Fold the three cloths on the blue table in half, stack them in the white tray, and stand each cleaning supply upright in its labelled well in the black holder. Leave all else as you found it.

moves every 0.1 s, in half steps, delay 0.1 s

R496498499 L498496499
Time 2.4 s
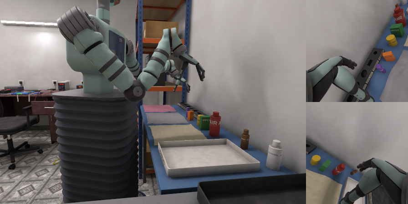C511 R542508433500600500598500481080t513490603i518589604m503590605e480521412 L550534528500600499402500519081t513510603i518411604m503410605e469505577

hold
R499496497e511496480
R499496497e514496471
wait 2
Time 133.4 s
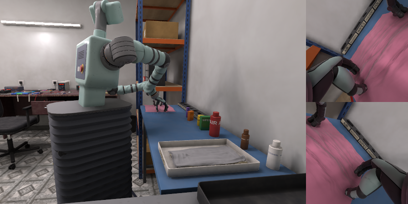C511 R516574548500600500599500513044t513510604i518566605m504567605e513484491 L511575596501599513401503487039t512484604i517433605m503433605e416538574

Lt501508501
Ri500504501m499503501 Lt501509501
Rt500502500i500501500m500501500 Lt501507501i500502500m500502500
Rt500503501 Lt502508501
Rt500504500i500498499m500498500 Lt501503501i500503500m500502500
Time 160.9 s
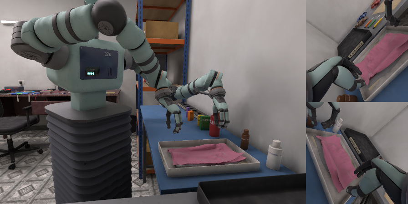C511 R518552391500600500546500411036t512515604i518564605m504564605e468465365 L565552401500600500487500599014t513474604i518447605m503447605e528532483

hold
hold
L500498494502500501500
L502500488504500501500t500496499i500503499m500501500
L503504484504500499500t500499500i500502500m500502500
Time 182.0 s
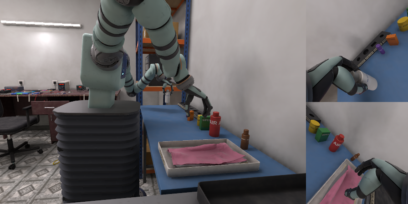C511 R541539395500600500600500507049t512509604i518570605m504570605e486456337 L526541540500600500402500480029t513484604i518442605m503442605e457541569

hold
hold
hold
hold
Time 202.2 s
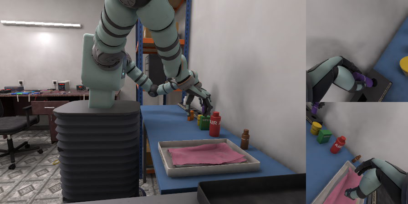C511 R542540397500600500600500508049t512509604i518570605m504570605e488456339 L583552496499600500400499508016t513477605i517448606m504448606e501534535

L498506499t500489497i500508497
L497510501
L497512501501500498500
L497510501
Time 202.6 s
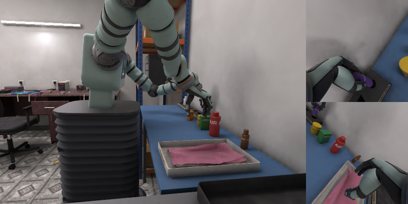C511 R542540397500600500600500508049t512509604i518570605m504570605e488456339 L583555496500600500400500508016t513478604i518449605m504449606e500535535

L497504501
hold
hold
L497500503
L497502503
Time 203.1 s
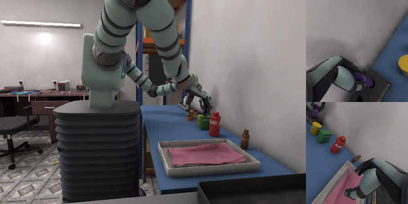C511 R542540397500600500600500508049t512509604i518570605m504570605e488456339 L583556495500600500400500508016t513478604i518449605m504449606e500535535

L497502501
L497502501
L497504501
L497504501
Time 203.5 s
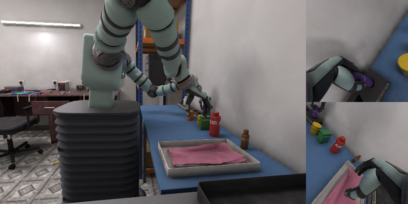C511 R542540397500600500600500508049t512509604i518570605m504570605e488456339 L583557496500600500400500508016t513478604i518449605m504449606e499536535

L497504501
L497504501
hold
hold
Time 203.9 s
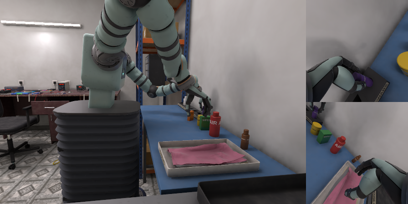C511 R542540397500600500600500508049t512509604i518570605m504570605e488456339 L583559496500600500400500508016t513478604i518449605m504449606e499536535

hold
L497502501
L497508501
L497512501
L497512501
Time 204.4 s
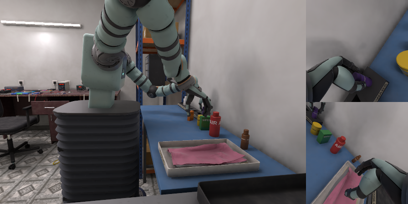C511 R542540397500600500600500508049t512509604i518570605m504570605e488456339 L582561496500600500400500508016t513478604i518449605m504449606e498537535

L497510501
L497506501
L497504501
L497502501
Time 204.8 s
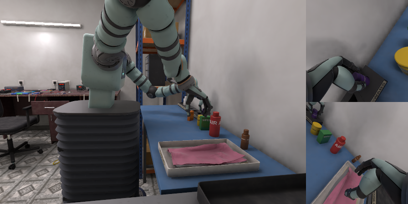C511 R542540397500600500600500508049t512509604i518570605m504570605e488456339 L582563496500600500400500508016t513478604i518449605m504449606e498537535

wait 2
Lt500494499i500504499m500502499
L499498502t500501500i500501500m500501500
Li500499500m500499500
Lt500501500i500498500m500498500
Lt500501500i500497500m500497500
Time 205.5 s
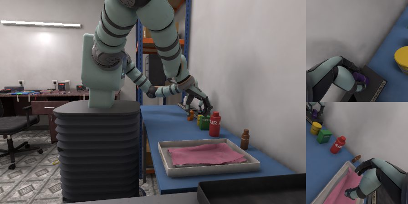C511 R542540397500600500600500508049t512509604i518570605m504570605e488456339 L583564496500600500400500508019t513480605i518448606m504448606e498537535

Lt500502500i500497500m500497500
Lt500508500i500490500m500490500
Li500490500m500489500
Lt500504500
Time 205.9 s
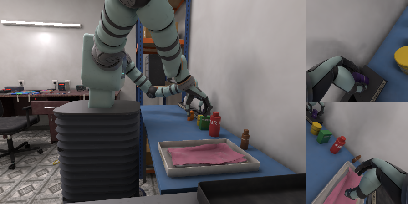C511 R542540397500600500600500508049t512509604i518570605m504570605e488456339 L583564496500600500400500508030t513483605i518441606m504441606e498537535

hold
hold
hold
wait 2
L497488501
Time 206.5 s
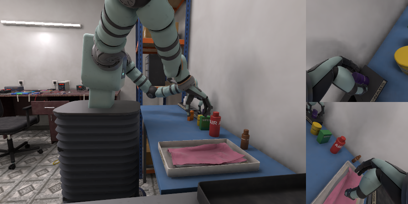C511 R542540397500600500600500508049t512509604i518570605m504570605e488456339 L583564496500600500400500508038t513486605i518435606m504435606e498537535

L497480501
L497474501
L497472501
L497472501
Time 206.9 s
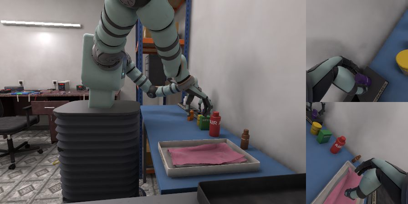C511 R542540397500600500600500508049t512509604i518570605m504570605e488456339 L582560496500600500400500508038t513486605i518435606m504435606e498537535

L497474501
L497478501
L497482501500502500500
L493486502500508500500
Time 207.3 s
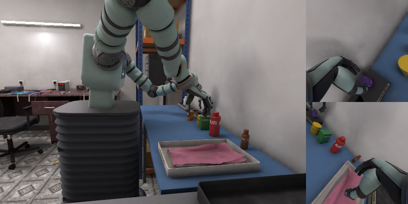C511 R542540397500600500600500508049t512509604i518570605m504570605e488456339 L582555496500600500400500508038t513486605i518435606m504435606e499536535

L487488502500512500500t500501500
L482488502500518500500
L477488501500524500500i500499500
L472490501500530500500
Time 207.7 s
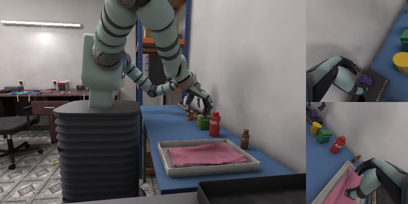C511 R542540397500600500600500508049t512509604i518570605m504570605e488456339 L579553496501600501402500522039t513486605i518435606m504435606e498536538

L468492502499534502500
L468494502499534502500
L468496500499534502500
L469498498500534500500
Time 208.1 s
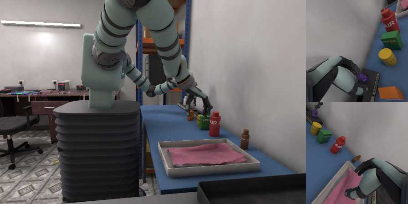C511 R542540397500600500600500508049t512509604i518570605m504570605e488456339 L573552496500600501410500543039t513487605i518435606m504435606e496536543

L467500497500534500500
L465502497499536502500
L465504497497536501500
L469506498497532501500
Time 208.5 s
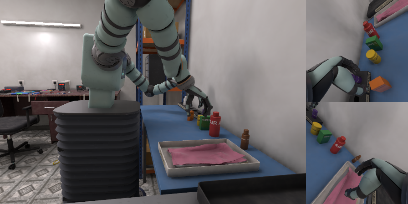C511 R542540397500600500600500508049t512509604i518570605m504570605e488456339 L566553495500600501425500566039t513487605i518435606m504435606e493537547

L473508497500526500500
L479508499500520500500
L485508499499514502500
L492510499499508502500
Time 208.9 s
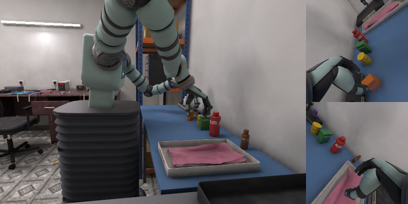C511 R542540397500600500600500508049t512509604i518570605m504570605e488456339 L561555495501600500438500579039t513487605i518435606m504435606e491537550

L494510500500504500500
L496514501
L497518501
L499520502
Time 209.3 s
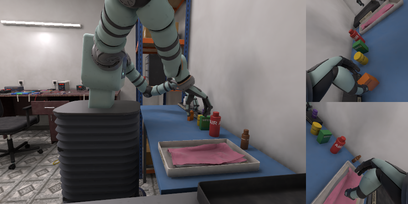C511 R542540397500600500600500508049t512509604i518570605m504570605e488456339 L560559494500600500441500580039t513487605i518435606m504435606e489539550

L499520502
L497518501
L497514501
L497508501
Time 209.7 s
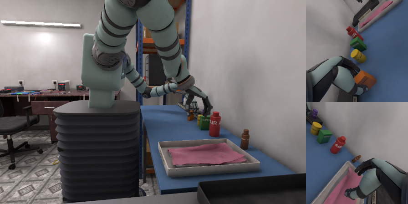C511 R542540397500600500600500508049t512509604i518570605m504570605e488456339 L560563494500600500441500580039t513487605i518435606m504435606e488540549

hold
hold
Lt500497500i500504500m500504500
Lt500494500i500506500m500506500
Lm500506500
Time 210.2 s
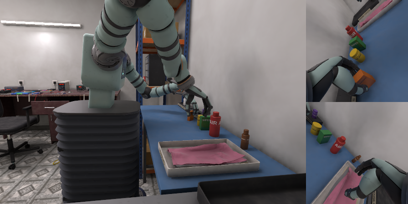C511 R542540397500600500600500508049t512509604i518570605m504570605e488456339 L560564494500600500441500580037t513486605i518436606m504436606e487540549

Lt500495500i500506500m500506500
Lt500495500i500506500m500506500
Lt500495500i500506500m500506500
Lt500495500i500507500m500506500
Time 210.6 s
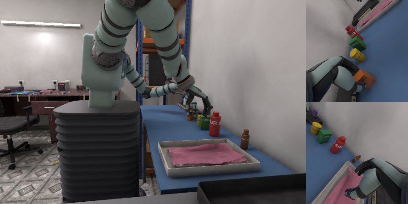C511 R542540397500600500600500508049t512509604i518570605m504570605e488456339 L560564494500600500441500580023t513479605i518444606m504444606e487540549

Lt500495500i500507500m500506500
Lt500500499m500502499
Lt500495498i500503498m500502498
Lt501490497i499505498m500502498
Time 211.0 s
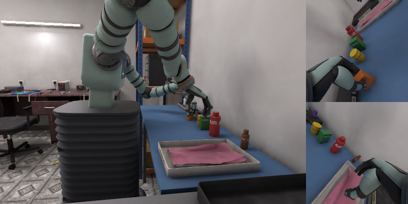C511 R542540397500600500600500508049t512509604i518570605m504570605e488456339 L560564494500600500441500580017t513479605i518449606m504448606e487540549

Lt501487497i499505498m500503499
hold
Lt501490498i500506498
hold
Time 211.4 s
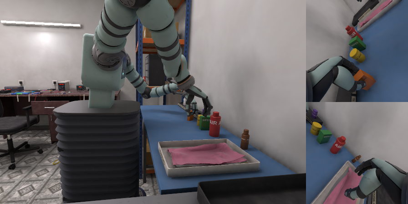C511 R542540397500600500600500508049t512509604i518570605m504570605e488456339 L560564494500600500441500580016t513476604i518448606m503448606e487541549

hold
L498490499
L497482501
L499478502
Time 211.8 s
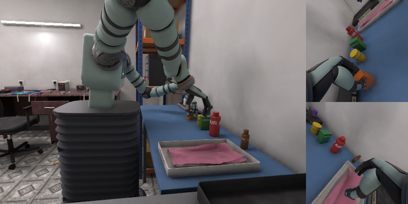C511 R542540397500600500600500508049t512509604i518570605m504570605e488456339 L560563494500600500440500580016t513476604i518448606m503448606e488540549

L499476502
L497476501
L497476503
L499480504
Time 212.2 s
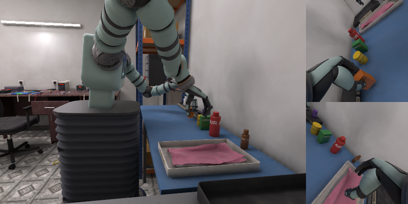C511 R542540397500600500600500508049t512509604i518570605m504570605e488456339 L560559495500600500441500580016t513476604i518448606m503448606e489539550

L499482504
L498484506500498500500
L500486506500496500500
L501486511500490500500
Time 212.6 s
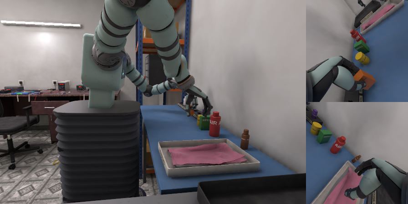C511 R542540397500600500600500508049t512509604i518570605m504570605e488456339 L560556495500600500440500580016t513476604i518448606m503448606e490537552

L502486513500486500500
L505486516500482500500
L506486519500478500500e498502499
L509486522500472500500
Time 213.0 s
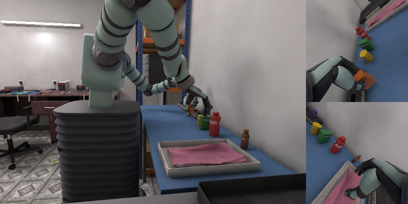C511 R542540397500600500600500508049t512509604i518570605m504570605e488456339 L562553499500600500431500572016t513476604i518448606m503448606e490536553

L511488523500468500500
L511490523501468498500
L513490523501466498500
L513492523500466500500
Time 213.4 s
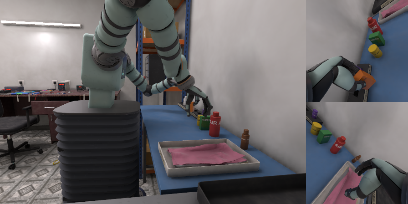C511 R542540397500600500600500508049t512509604i518570605m504570605e488456339 L565551503500600500415500553016t513476604i518448606m503448606e490537553

L515494520500468500500
L520496517501468498500
L521498518501468498500
L524498516500468500500
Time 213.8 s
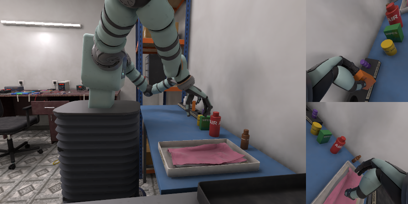C511 R542540397500600500600500508049t512509604i518570605m504570605e488456339 L569551508500600500405500530016t513476604i518448606m503448606e490537552

L525498515500468500500
L525498515501470498500
L525498515501472498500
L521498511500476500500
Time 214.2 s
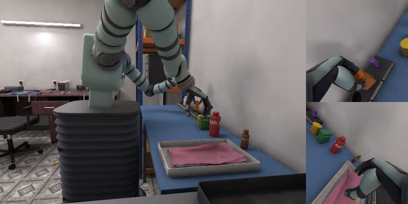C511 R542540397500600500600500508049t512509604i518570605m504570605e488456339 L575551511500600500400500507016t513476604i518448606m503448606e493536549

L518498510500480500500
L515498507501484498500
L511500506501486498500
L506500506500490500500
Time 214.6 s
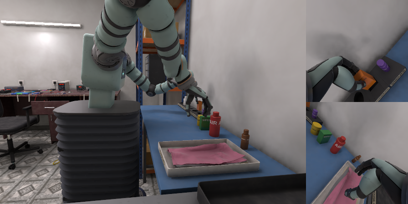C511 R542540397500600500600500508049t512509604i518570605m504570605e488456339 L580552512500600500400500492016t513476604i518448606m503448606e496535545

L503498503500494500500
L501500503
hold
L497504501
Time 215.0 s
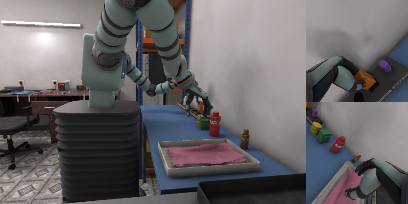C511 R542540397500600500600500508049t512509604i518570605m504570605e488456339 L581552513500600500401500488016t513476604i518448606m503448606e497535544

L497510501
L497512501
L497512501
hold
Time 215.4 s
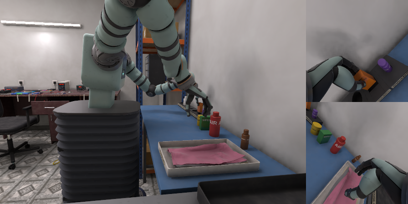C511 R542540397500600500600500508049t512509604i518570605m504570605e488456339 L581555513500600500401500488016t513476604i518448606m503448606e496536544

hold
hold
L495500503
L494502504
L495502503
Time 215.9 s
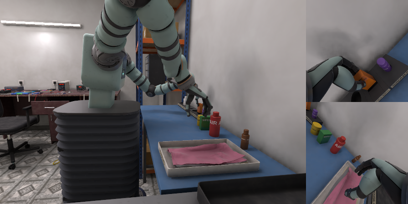C511 R542540397500600500600500508049t512509604i518570605m504570605e488456339 L581556513500600500401500488016t513476604i518448606m503448606e495536544

L497504501
L498504499
L497504501
L497504501
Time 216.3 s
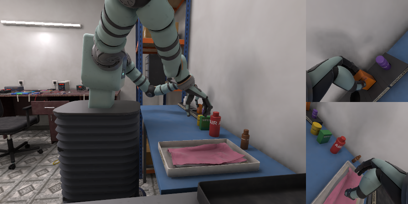C511 R542540397500600500600500508049t512509604i518570605m504570605e488456339 L580558513500600500401500488016t513476604i518448606m503448606e495537545

L497502501
L497500501
hold
hold
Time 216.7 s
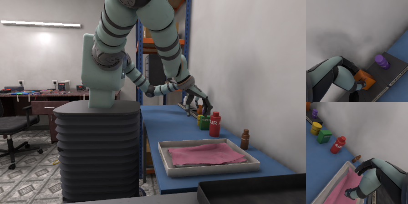C511 R542540397500600500600500508049t512509604i518570605m504570605e488456339 L580559513500600500401500488016t513476604i518448606m503448606e494537545

L499502502
L499508502
L497512501
L497512501
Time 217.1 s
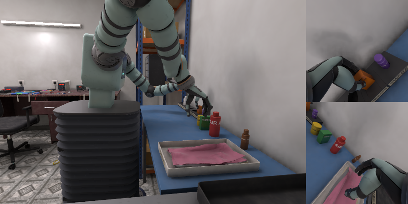C511 R542540397500600500600500508049t512509604i518570605m504570605e488456339 L580560513500600500401500488016t513476604i518448606m503448606e494537545

L498510499
L498506499
L497504501
L497502501
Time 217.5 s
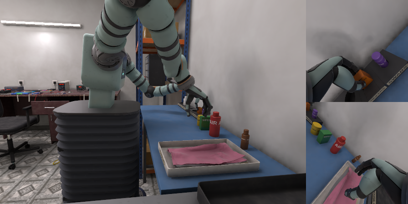C511 R542540397500600500600500508049t512509604i518570605m504570605e488456339 L580563513500600500401500488016t513476604i518448606m503448606e493538545

L497500501
Lt500490498i499507498
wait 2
Lt500495499i500503499m500502499
Lt501500500i501500500m500501500
Lt500501500i500499500m500499500
Lt500502500i500498500m500498500
Lt500502500i500498500m500497500
Lt500503500i500497500m500497500
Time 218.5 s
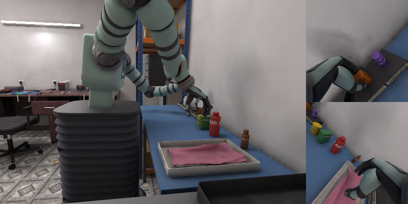C511 R542540397500600500600500508049t512509604i518570605m504570605e488456339 L580563513500600500401500488020t513478605i518446606m503446606e493538545

Lt500507500i500491500m500491500
Lt500507500i500490500m500490500
hold
hold
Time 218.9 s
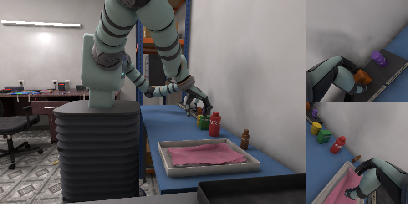C511 R542540397500600500600500508049t512509604i518570605m504570605e488456339 L580563513500600500401500488036t513485605i518436606m503436606e493538545

hold
hold
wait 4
L497488501
L497480501
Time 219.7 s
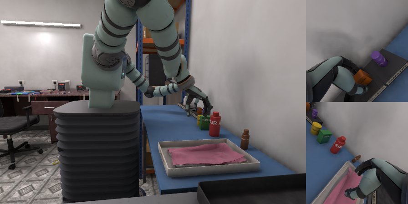C511 R542540397500600500600500508049t512509604i518570605m504570605e488456339 L580563513500600500401500488038t513486605i518435606m503435606e493538545

L497476501
L497474501
L497470501
L498470499
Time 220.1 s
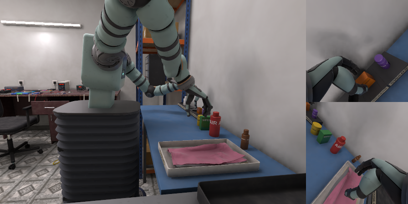C511 R542540397500600500600500508049t512509604i518570605m504570605e488456339 L580558513500600500401500488038t513486605i518435606m503435606e494537545

L499472497
L496474494t500501500i500499500
L492476480500504500500m500499500
L487478462500510500500
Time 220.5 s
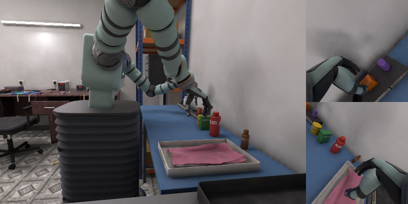C511 R542540397500600500600500508049t512509604i518570605m504570605e488456339 L580552511500600500401500489039t513486605i518435606m503435606e496536543

L482480446500514500500t500503500i500497500m500497500
L479484436500518500500t500502500i500498500m500499500
L481492432500518500500t500505500i500496500m500496500
L482498433500518500500t500502500i500499500m500499500
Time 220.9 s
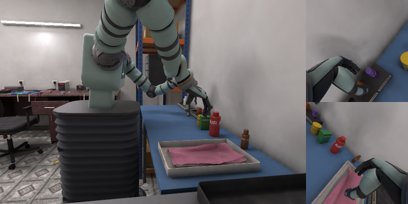C511 R542540397500600500600500508049t512509604i518570605m504570605e488456339 L576550500500600500400500500043t512488605i518433606m503433606e497537539

L481500432500518500500t500505500i500495500m500495500
L481502432500518500500t500502500i500498500m500498500
L485504438500516500500t500505499i500495499m500495499
L487504443498516499500
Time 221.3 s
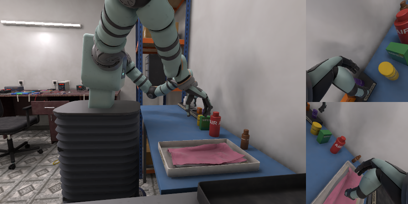C511 R542540397500600500600500508049t512509604i518570605m504570605e488456339 L572551484500600501401500514051t512492605i518429606m503429606e498538533

L488504454498514499500t500504500i500496500m500496500e508494488
L491506463500512500500m500498500e511488499
L494508473499510502500m500498500e510490501
L494508479497510501500t500501500i500499500
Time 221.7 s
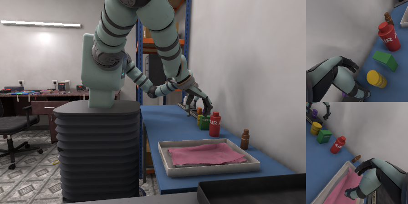C511 R542540397500600500600500508049t512509604i518570605m504570605e488456339 L570552474500600501403500524059t512497605i518425606m503425605e500536530

L497508484498508499500
L497510491500506500500t500501500m500499500
L496510492500504500500
L497510495500504500500
